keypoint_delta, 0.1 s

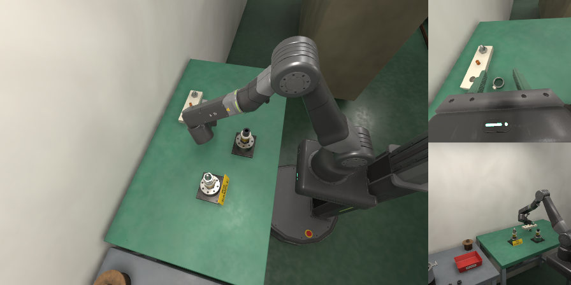R -83 721 561, 0 54 84, 100 5 -3, 58. Base. Camera 1683, -5 88 48, 100 6 0

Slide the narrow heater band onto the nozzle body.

R472531514528508503527503484 B500500500
